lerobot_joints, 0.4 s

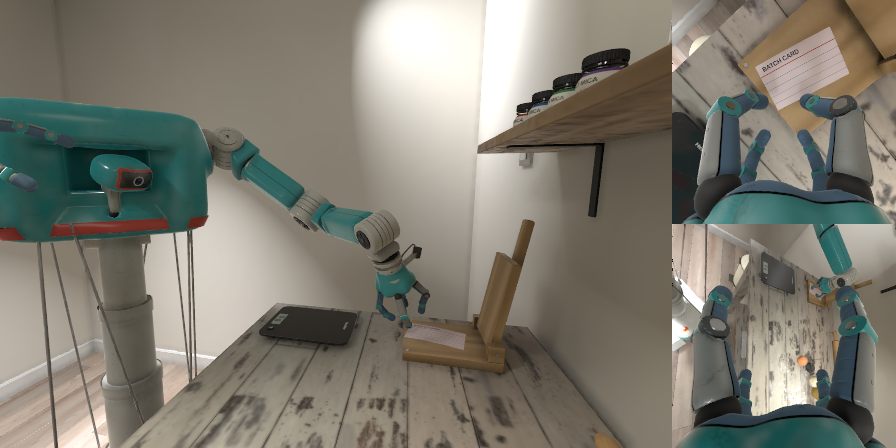R joints 53 33 -23 99 100 -86 49, 437 -62 1270, -15 79 -59, 98 21 4, 126, tips 0 -73 123, 72 0 123, 0 72 123, -72 0 123. L joints 36 41 -20 61 22 -94 -126, 510 544 984, -2 43 -90, 65 70 32, 51, tips 0 32 123, 31 0 123, 0 -32 123, -32 0 123. Torso joints 647. Camera 983 69 1273, -84 52 -14, 52 85 0
{"right_j1.pos": 52.6, "right_j2.pos": 33.3, "right_j3.pos": -23.4, "right_j4.pos": 99.0, "right_j5.pos": 99.8, "right_j6.pos": -86.0, "right_j7.pos": 48.7, "right_grip.pos": 100, "right_thumb_x.pos": 0.0, "right_thumb_y.pos": -72.5, "right_thumb_z.pos": 123.2, "right_index_x.pos": 72.4, "right_index_y.pos": 0.0, "right_index_z.pos": 123.3, "right_middle_x.pos": 0.0, "right_middle_y.pos": 72.4, "right_middle_z.pos": 123.3, "right_ring_x.pos": -72.4, "right_ring_y.pos": 0.0, "right_ring_z.pos": 123.3, "left_j1.pos": 36.0, "left_j2.pos": 40.5, "left_j3.pos": -19.5, "left_j4.pos": 61.4, "left_j5.pos": 21.6, "left_j6.pos": -94.1, "left_j7.pos": -126.0, "left_grip.pos": 40, "left_thumb_x.pos": 0.0, "left_thumb_y.pos": 31.7, "left_thumb_z.pos": 122.8, "left_index_x.pos": 31.2, "left_index_y.pos": 0.0, "left_index_z.pos": 122.8, "left_middle_x.pos": 0.0, "left_middle_y.pos": -32.4, "left_middle_z.pos": 123.2, "left_ring_x.pos": -32.3, "left_ring_y.pos": 0.0, "left_ring_z.pos": 123.0, "t1.pos": 647.1}

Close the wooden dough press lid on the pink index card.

{"right_j1.pos": 52.6, "right_j2.pos": 33.3, "right_j3.pos": -23.4, "right_j4.pos": 99.0, "right_j5.pos": 99.7, "right_j6.pos": -86.0, "right_j7.pos": 48.7, "right_grip.pos": 100, "right_thumb_x.pos": 0.0, "right_thumb_y.pos": -72.5, "right_thumb_z.pos": 123.2, "right_index_x.pos": 72.3, "right_index_y.pos": 0.0, "right_index_z.pos": 123.3, "right_middle_x.pos": 0.0, "right_middle_y.pos": 72.3, "right_middle_z.pos": 123.3, "right_ring_x.pos": -72.3, "right_ring_y.pos": 0.0, "right_ring_z.pos": 123.3, "left_j1.pos": 34.5, "left_j2.pos": 42.9, "left_j3.pos": -19.0, "left_j4.pos": 65.9, "left_j5.pos": 20.9, "left_j6.pos": -92.5, "left_j7.pos": -125.3, "left_grip.pos": 51, "left_thumb_x.pos": 0.0, "left_thumb_y.pos": 39.7, "left_thumb_z.pos": 122.8, "left_index_x.pos": 40.2, "left_index_y.pos": 0.0, "left_index_z.pos": 122.7, "left_middle_x.pos": 0.0, "left_middle_y.pos": -40.2, "left_middle_z.pos": 123.2, "left_ring_x.pos": -40.0, "left_ring_y.pos": 0.0, "left_ring_z.pos": 123.0, "t1.pos": 647.1}
